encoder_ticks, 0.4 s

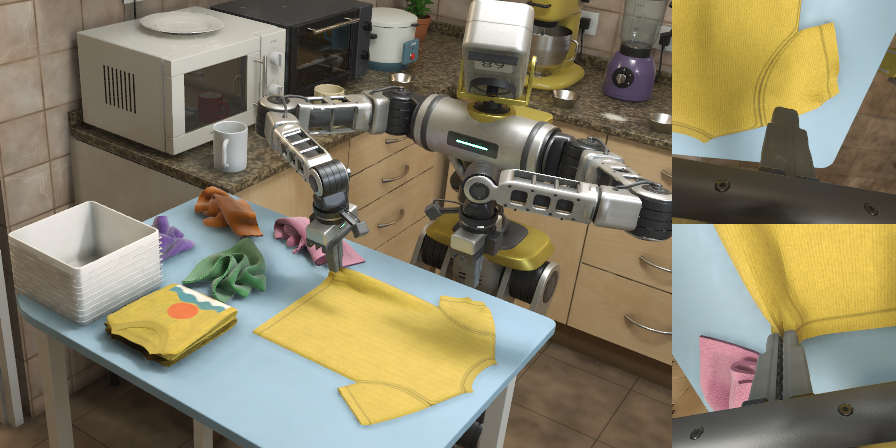R joints 94 33 -95 96 -77 93 -27, 417 -122 44, -21 0 -98, 98 -1 -21, 2. L joints 100 44 -91 113 -75 95 -21, 374 157 97, -11 1 -99, -99 0 11, 0. Torso joints 394. Base. Camera 1672 706 906, -74 -49 -46, -58 81 6
3114,2422,970,3138,1175,3102,1743,2,3189,2554,1013,3332,1194,3134,1806,0,394,0,0,2048

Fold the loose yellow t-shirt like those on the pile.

3110,2395,976,3060,1208,3137,1698,0,3191,2508,1020,3207,1211,3172,1734,0,394,0,0,2048
